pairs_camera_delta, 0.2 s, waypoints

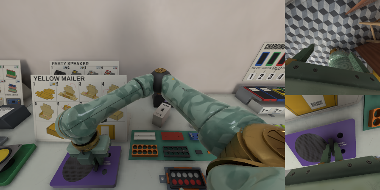R -161 238 379, 0 83 56, 100 0 1, 12. L -416 592 245, 0 83 56, 59 -45 67, 110. Base. Head -44 34. Camera 1269, 0 -83 -56

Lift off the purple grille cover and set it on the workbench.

R: position x=+0 y=+0 z=+0 rotation rx=+0.0 ry=+0.0 rz=+0.0 grip=+14 | L: position x=+0 y=-1 z=+0 | base forward=+0 left=+0 turn_left=+0.1 | head pan=+0.6 tilt=+0.3
